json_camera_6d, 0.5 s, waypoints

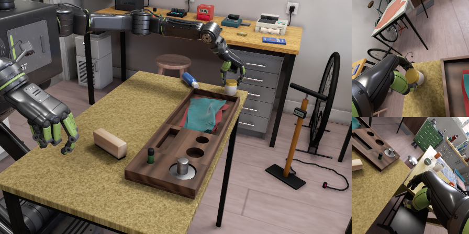R -250 57 691, -5 87 48, 98 14 -15, 35, tips 15 22 124, 24 72 125, 7 72 125, -10 40 66, -21 39 60. L 224 -144 1361, -6 87 49, -98 3 -17, 40, tips 15 -20 124, 24 -75 125, 6 -76 125, -10 -40 62, -21 -39 56. Base. Camera 574, 5 -87 -48
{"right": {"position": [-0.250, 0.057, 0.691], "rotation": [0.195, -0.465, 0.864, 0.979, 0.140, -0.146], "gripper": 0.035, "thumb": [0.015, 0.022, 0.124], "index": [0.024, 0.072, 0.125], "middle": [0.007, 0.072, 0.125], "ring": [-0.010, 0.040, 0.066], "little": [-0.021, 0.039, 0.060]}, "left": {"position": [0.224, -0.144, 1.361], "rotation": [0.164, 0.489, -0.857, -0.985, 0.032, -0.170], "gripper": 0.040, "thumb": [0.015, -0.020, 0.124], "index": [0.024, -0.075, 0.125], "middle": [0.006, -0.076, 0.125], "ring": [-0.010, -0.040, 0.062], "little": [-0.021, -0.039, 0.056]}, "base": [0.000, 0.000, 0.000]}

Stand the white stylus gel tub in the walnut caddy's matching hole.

{"right": {"position": [-0.250, 0.057, 0.691], "rotation": [0.203, -0.465, 0.862, 0.978, 0.146, -0.151], "gripper": 0.036, "thumb": [0.015, 0.022, 0.124], "index": [0.024, 0.072, 0.125], "middle": [0.007, 0.072, 0.125], "ring": [-0.010, 0.040, 0.065], "little": [-0.021, 0.039, 0.060]}, "left": {"position": [0.225, -0.157, 1.351], "rotation": [0.162, 0.488, -0.858, -0.985, 0.032, -0.168], "gripper": 0.026, "thumb": [0.018, -0.047, 0.116], "index": [0.023, -0.060, 0.122], "middle": [0.006, -0.061, 0.121], "ring": [-0.010, -0.041, 0.057], "little": [-0.021, -0.040, 0.052]}, "base": [0.000, 0.001, 0.000]}
